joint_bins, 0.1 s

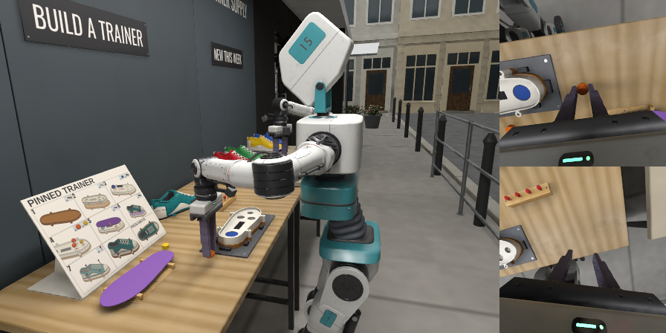R joints 113 76 -88 132 -69 104 -99, 301 -300 192, 0 0 -100, -38 -92 0, 51. L joints 108 83 -113 121 -91 84 39, 354 381 54, 0 0 -100, -2 100 0, 28. Torso joints 369. Base. Camera -77 1210 526, 33 -92 -23, -94 -33 -3

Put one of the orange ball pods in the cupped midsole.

128 128 128 128 128 128 128 101 138 120 124 134 135 130 141 0 128 128 128 128
